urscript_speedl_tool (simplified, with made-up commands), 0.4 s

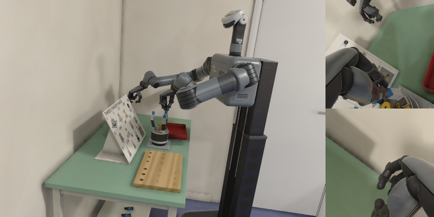R -164 510 1792, 1 100 0, -99 1 16, 7, tips 17 30 107, 25 63 109, 6 44 75, -13 40 67. L 62 452 1532, -1 100 -5, 80 -2 -60, 0, tips 17 -40 124, 24 -53 125, 6 -52 125, -13 -40 67. Base. Camera 679, 2 29 96, 100 -8 0

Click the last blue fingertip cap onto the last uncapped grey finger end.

right: speedl(in_tool([0.000, 0.000, 0.000, 0.00, 0.00, 0.00]), a=5)
right: rq_move(237)
right: set_thumb([0.000, 0.000, 0.000])
right: set_index([0.000, 0.000, 0.000])
right: set_middle([0.000, 0.000, 0.000])
right: set_ring([0.000, 0.000, 0.000])
left: speedl(in_tool([0.003, 0.000, 0.017, 0.01, -0.02, 0.00]), a=5)
left: rq_move(255)
left: set_thumb([0.004, -0.031, -0.015])
left: set_index([-0.001, 0.019, -0.008])
left: set_middle([0.000, 0.016, -0.010])
left: set_ring([0.001, 0.000, -0.009])
set_base([0.000, 0.000, 0.000])
